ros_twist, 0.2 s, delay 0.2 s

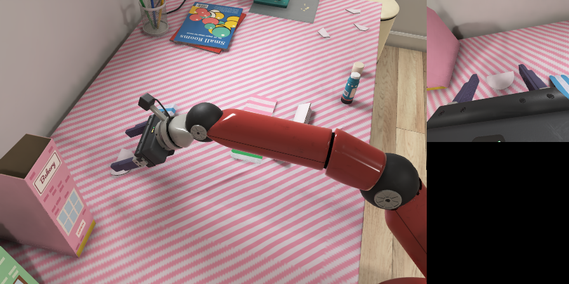R 843 -43 54, 83 11 -55, 14 -99 0, 88. Camera 487 400 722, 20 -60 -77, -95 -31 -1

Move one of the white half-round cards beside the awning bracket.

twist: {linear: {x: 0.030, y: 0.003, z: -0.059}, angular: {x: 0.00, y: 0.00, z: 0.00}}
gripper: {position: 0.088}
